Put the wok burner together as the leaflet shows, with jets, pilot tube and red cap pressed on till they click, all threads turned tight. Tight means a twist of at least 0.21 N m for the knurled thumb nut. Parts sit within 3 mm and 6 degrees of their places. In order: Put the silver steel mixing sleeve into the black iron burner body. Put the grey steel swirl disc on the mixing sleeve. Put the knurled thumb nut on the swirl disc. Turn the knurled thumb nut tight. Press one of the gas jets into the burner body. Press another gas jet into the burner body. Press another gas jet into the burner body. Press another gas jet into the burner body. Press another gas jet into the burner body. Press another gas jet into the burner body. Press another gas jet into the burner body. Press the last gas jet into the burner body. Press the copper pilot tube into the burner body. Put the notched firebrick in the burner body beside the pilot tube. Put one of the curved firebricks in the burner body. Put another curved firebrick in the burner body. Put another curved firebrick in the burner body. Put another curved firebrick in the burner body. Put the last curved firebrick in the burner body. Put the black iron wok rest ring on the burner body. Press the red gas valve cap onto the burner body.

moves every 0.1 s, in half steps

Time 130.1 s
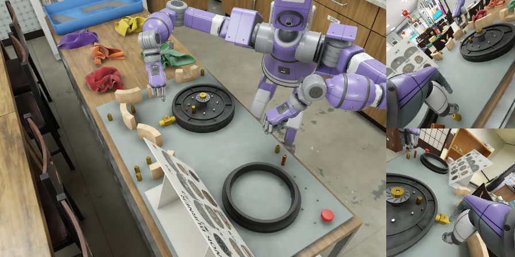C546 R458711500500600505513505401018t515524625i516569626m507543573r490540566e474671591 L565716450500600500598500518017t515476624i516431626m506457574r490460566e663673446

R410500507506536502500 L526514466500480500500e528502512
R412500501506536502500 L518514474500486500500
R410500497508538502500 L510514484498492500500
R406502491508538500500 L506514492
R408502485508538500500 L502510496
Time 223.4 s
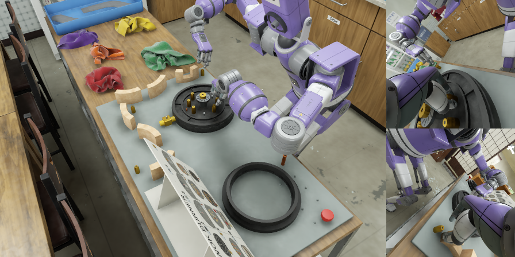C546 R502721567479597485557500418018t515524625i515570625m506543574r490540566e549670641 L517726505475597501503502400003t515467624i516442625m507455563r490457556e567688419

Lt505464482i508537479
L500484500t505466483i507535480
Lt505468485i507533482
Lt504469486i506532483
R502500500500498500500 Lt503477491i504524489
R500498500500486500500 Lt501492498i502509497
R500496500500472500500 L500486500t500501500i499500500
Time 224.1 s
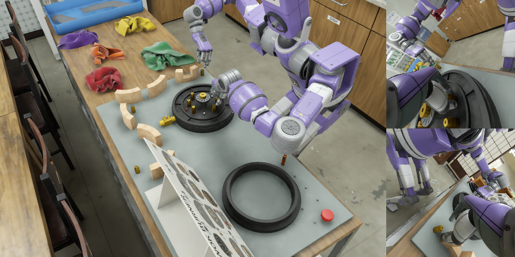C546 R502721567480597484563500422018t515524625i515570625m506543574r490540566e548671641 L517726505475597501504502400005t515468624i517441626m507455563r490457556e567687419

R500496500500466500500 Li499499500
R500500502500464500500 Lt500501499i499499499
R498504502500466500500 Lt500501499i500499499
R498504500500470500500 L500496498t500505499i499495499m500500502r500501501
R500504500500482500500 L500480498t500507500i499492499m500501505r500502505
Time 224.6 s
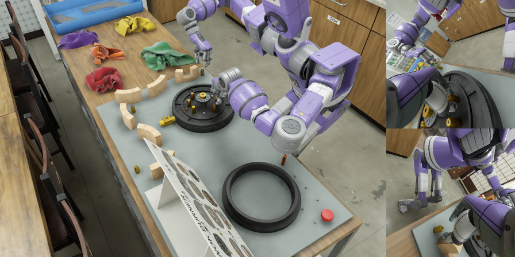C546 R502721567486597478583499444018t515524625i515570625m506543574r490540566e539673638 L517723505475597501504502400011t515472623i516437625m507455564r490457557e567686419

L502462496t500505501i499493500m500501504r500501505
R500500500500498500500 L512452480t501501501i500497500m499501507r500501505
L524454456t500499501r500501505e538474472
L539474430m500500505r500501504e568488455
L547500414r500501503e590508449
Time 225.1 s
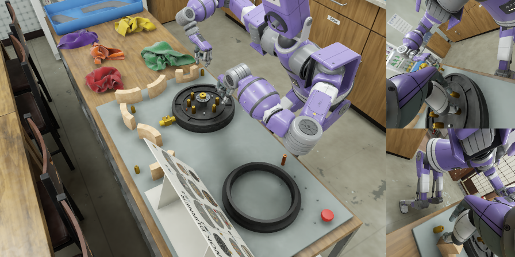C546 R502721567486596478584499446018t515524625i515570625m506543574r490540566e538673638 L522714496474597501504502400016t515475625i515431625m506457572r490459564e575681413

L549514408m500500502r500501502e600516453
L551520406m500500502e606516461
L549526412e604514471
L543532422e594512481
L528536446
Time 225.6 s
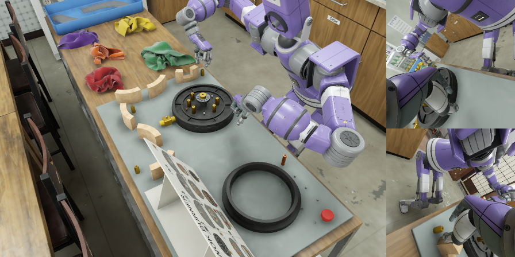C546 R502721567486596478584499446018t515524625i515570625m506543574r490540566e538673638 L536721470474597501504503400015t515474625i515432625m507457574r490460566e603685404

L516534470
L506520488
L502506496
hold
hold
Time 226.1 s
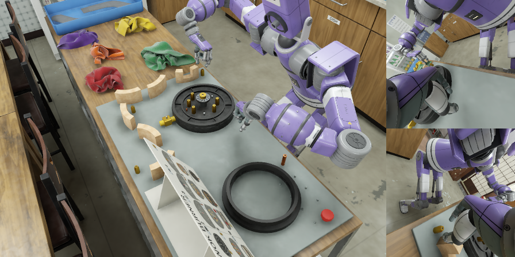C546 R502721567486597478584499446018t515524625i515570625m506543574r490540566e538673638 L538724468475597501504502400015t515474625i515432625m507457574r490460566e609687403

R502512498502500500500
R502526498
R502538498
R502542498t500504500i500499501
R502536500t500506500i500496501
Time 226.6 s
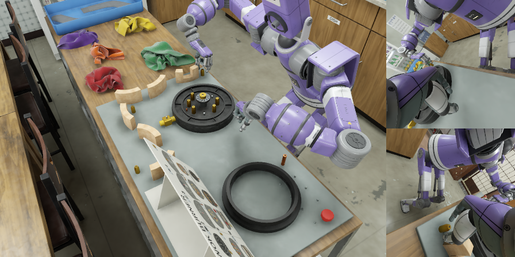C546 R502730566486597479584500446016t515526625i515570626m506543574r490540566e537673638 L538724468475597501504502400015t515474625i515432625m507457574r490460566e608687403

R500526500i500496500
R500514500t500505500i500493500
Rt500505500i500493500
Rt500505500
Rt500505500i501493500
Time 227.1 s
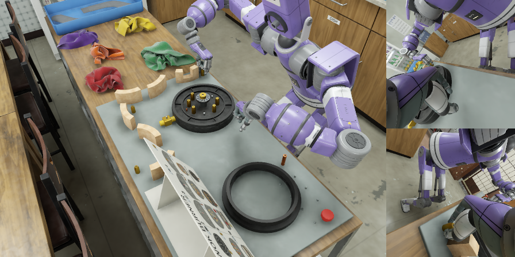C546 R502732566486597479584500446006t515532625i515562626m506543574r490540566e537674637 L538724468475597501504502400015t515474625i515432625m507457574r490460566e608687403

Rt500506498i501493498
Rt501516494i503483493m500500498r500501498
Rt503526489i505474488m500500497r500500497
Rt503528488i505473488
Rt504529488m500500497r500500497
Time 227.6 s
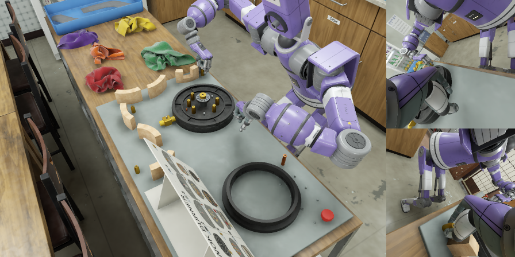C546 R502732566486597479584500446003t515534624i516560625m506543571r490540563e537674637 L538724468475597501504502400015t515474625i515432625m507457574r490460566e608687403

Rt504528488i505474488m500500497r500500497
Rm500500497
Rm500500497r500501497
R500496500
R500482500m500500497r500501497
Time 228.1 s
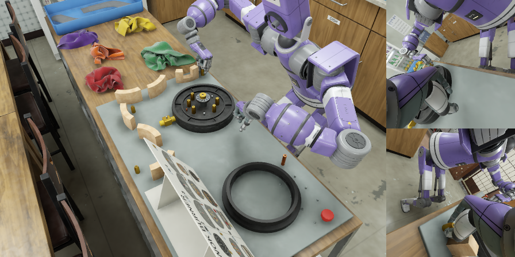C546 R502732566486597479584500446003t515534624i516560625m507544567r490541559e537674637 L538724468475597501504502400015t515474625i515432625m507457574r490460566e608687403

R502466496
R514452480500502500500m500500497r500501498
R526446458500504500500
R541458436500506500500
R549472420500506500500m500501498r500501499
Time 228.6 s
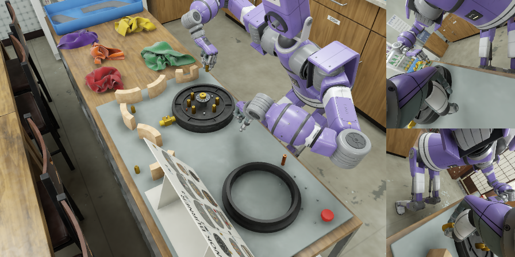C546 R509720556485597480582501443003t515534624i516560625m507544564r490542556e536673637 L538724468475597501504502400015t515474625i515432625m507457574r490460566e608687403

R545480412498506500500
R533484408498506500500
R517484402498506498500
R501484400498508498500
R489486402498508500500e409526425
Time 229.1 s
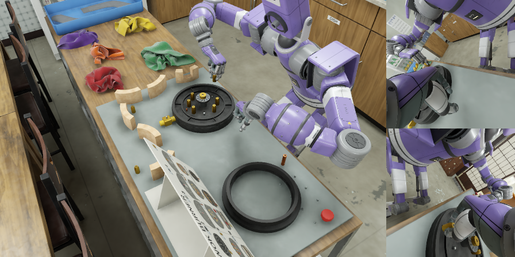C546 R515715530484597480578500438003t515534624i516560625m507545562r490543556e516681625 L538724468475597501504502400015t515474625i515432625m507457574r490460566e608687403

R483492408498506500500
R483504430500504500500
R488514450500504500500
R494518474
R496518490
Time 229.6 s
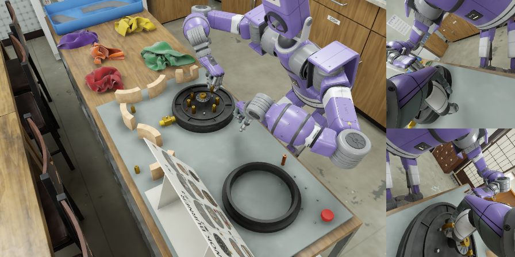C546 R512718515484597481576500435003t515534624i516560625m507545562r490543556e502685610 L538724468475597501504502400015t515474625i515432625m507457574r490460566e608687403

R498516498
R500510500
R500506500
R500502500
hold
Rt505527489
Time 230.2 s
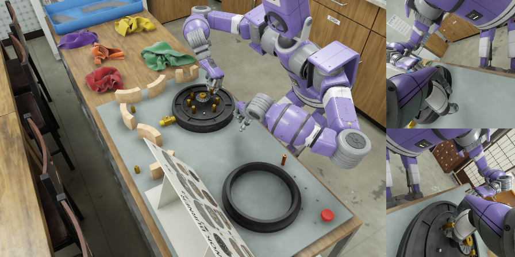C546 R512720515484597481576500435003t515534624i516560625m507545562r490543556e502686610 L538724468475597501504502400015t515474625i515432625m507457574r490460566e608687403

hold
hold
hold
R500502500498500500500
R500504502494500498500
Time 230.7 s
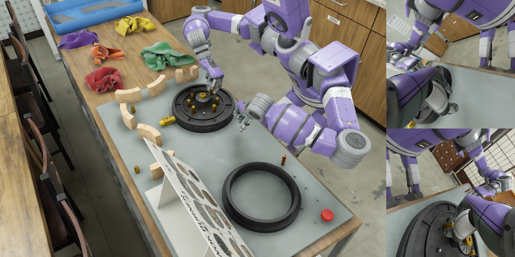C546 R512720515484597480576500435003t516534624i516560625m507545562r490543556e502686610 L538724468475597501504502400015t515474625i515432625m507457574r490460566e608687403

R500506502494500496500
R500508500
R500510500
R500510500
R500510500
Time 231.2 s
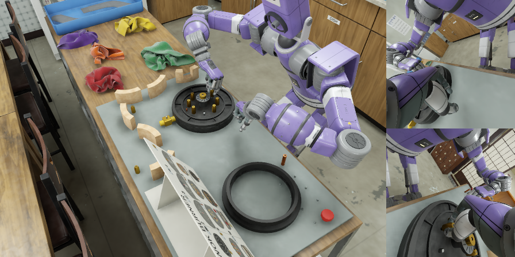C546 R512722515485596478576496435003t516534624i516560625m507545562r490543556e504687612 L538724468475597501504502400015t515474625i515432625m507457574r490460566e608687403

R500510500
R500510500
R500510500
hold
R500502500
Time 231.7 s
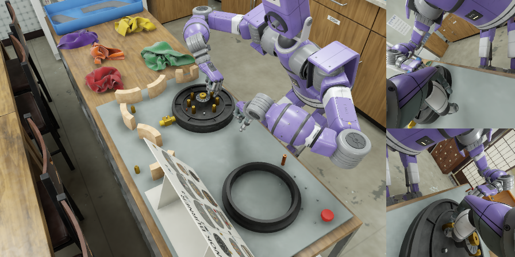C546 R512724515485596478576496435003t516534624i516560625m507545562r490543556e504688612 L538724468475597501504502400015t515474625i515432625m507457574r490460566e608687403

hold
hold
R500510500t506539479i508463478m500500501r500500501
R500520500t508545472i510457471
R500526500t508546471i510456471
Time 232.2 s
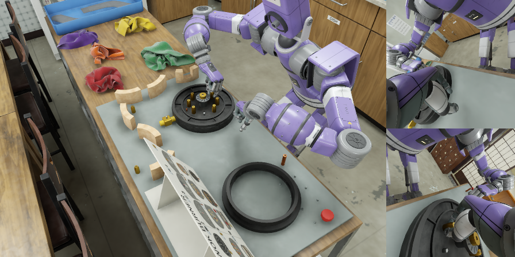C546 R512725515485596477576496435002t515535624i516560625m507545563r490543556e504688612 L538724468475597501504502400015t515474625i515432625m507457574r490460566e608687403

R500532500t507546472i510455470
R502530500m500500499r500500499
R504524498
R502502496
R502486496
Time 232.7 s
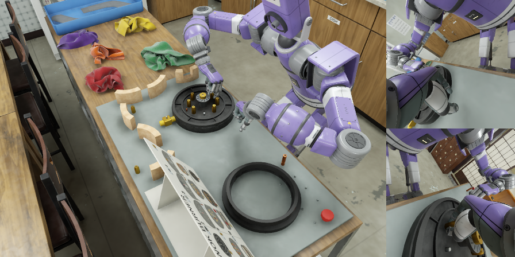C546 R511727516485596478576496435001t513537623i516562625m507545562r490543555e504688612 L538724468475597501504502400015t515474625i515432625m507457574r490460566e608687403

R502482496
R502480496
hold
hold
hold
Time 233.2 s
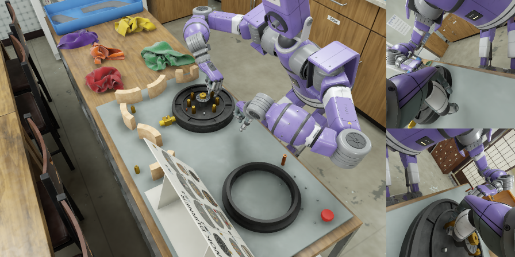C546 R511724515485596478576497435000t512539623i516563625m507545562r490543555e504688612 L538724468475597501504502400015t515474625i515432625m507457574r490460566e608687403

R502498498
R502502500t510541474i510452468
R502512500e502496504 L500500500
R500524498
R500530498
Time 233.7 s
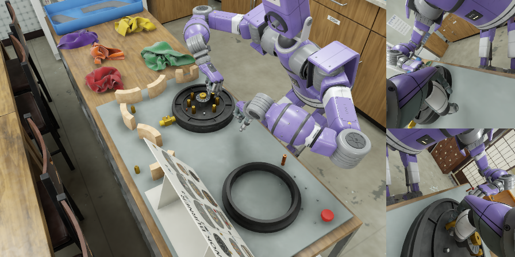C546 R512726516485596477576496435000t506540622i517561625m507545562r490543555e504687612 L538724468475597501504502400015t515474625i515432625m507457574r490460566e608687403

R500532498t517540474i510453469
R500530498t515540475i509454470
hold
hold
Rt519528483i508460474
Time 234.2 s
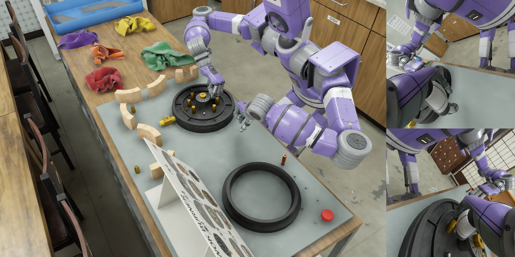C546 R513728514487596476576495435000t501554614i518553622m507545562r490543555e504689612 L538724467475597501504502400015t515474625i515432625m507457574r490460566e608687403

Rt519523485
hold
R492516510
R492498510
R492480510
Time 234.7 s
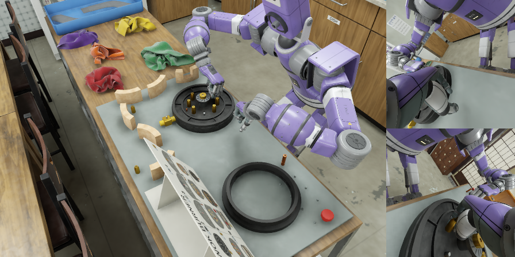C546 R513727514487597477576495435000t502554614i517554623m507546562r490543555e504689611 L538724467475597501504502400015t515474625i515432625m507457574r490460566e608687403

R492478508t518522487i508461473
Ri507467475
Rt509514493i501494498
Rt505477512i494530516m500498504r500499502
R502500500t505484510i495523514m499497512r500497510
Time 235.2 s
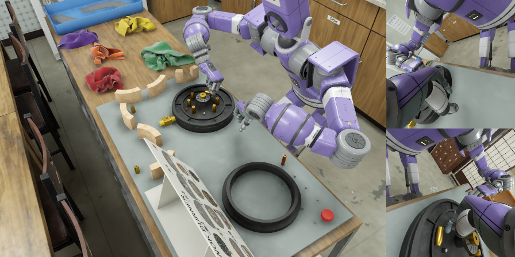C546 R512724515485596478576496435000t510554617i520537617m507545564r490542556e504687612 L538724468475597501504502400015t515474625i515432625m507457574r490460566e608687403

Rt505478510i496524511m499497512r500497510
Rt506490504i498510505m500499508
Rt507503498i500497499m500501500r500501500
Rt505502498i501498499m500500496r500500497
R500488500t506496501i500505502m500499497
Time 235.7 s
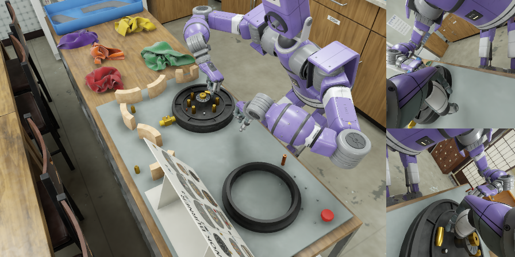C546 R512724515485596478576497435000t509551618i520538618m506544571r490540563e504687612 L538724468475597501504502400015t515474625i515432625m507457574r490460566e608687403

R500474500t505482505i498521507m500499501r500500501
R498470500506492496500t504471506i499532508m500500504r500500503
R496474502512484494500t504470506i499534508
R494478506514478492500i499524504r500500502
R490482510514478492500i498509500
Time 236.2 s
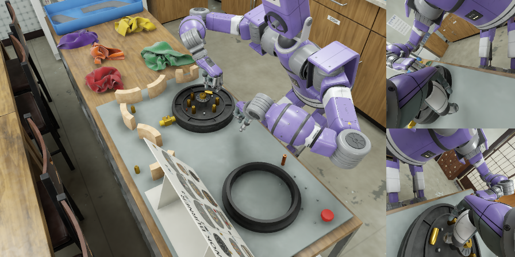C546 R511717517492598484584498445022t513521624i518573626m506543574r490540566e500686606 L538724468475597501504502400015t515474625i515432625m507457574r490460566e608687403

R488486512516478492500
R488492514518478492500t501499500
R490496514516478494500i499500500
R490500512514480496500
R494504508512488496500
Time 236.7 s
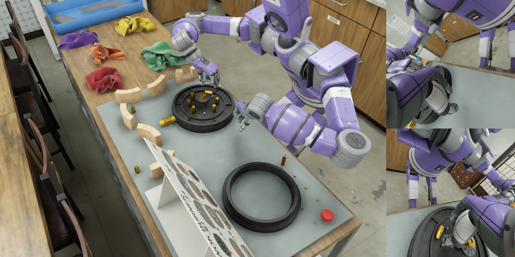C546 R508716520499600497592499461024t514520624i516574626m506543574r490540566e495686597 L538724468475597501504502400015t515474625i515432625m507457574r490460566e608687403

R496506506508494498500t501500501i499500500
hold
R500502500500498500500t501500500
hold
hold
hold
